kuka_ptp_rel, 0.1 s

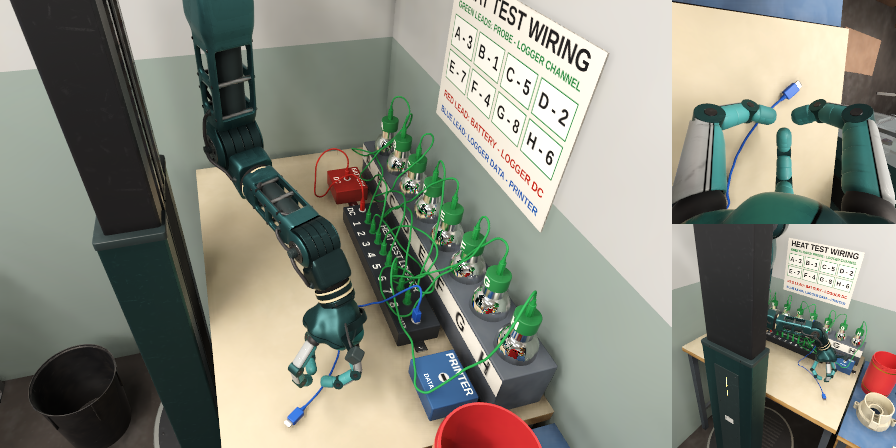R joints 70 -13 99 2 -50 130, 126 -306 61, -39 -27 -88, -83 53 20, 20, tips 0 -19 137, 16 9 136, -16 9 137. Torso joints 815. Base. Camera 36 -748 797, 21 73 -65, 96 -26 1

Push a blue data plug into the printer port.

PTP_REL {A1 0.30, A2 0.65, A3 -2.60, A4 -0.53, A5 1.54, A6 -0.36}
GRIP(20.8)
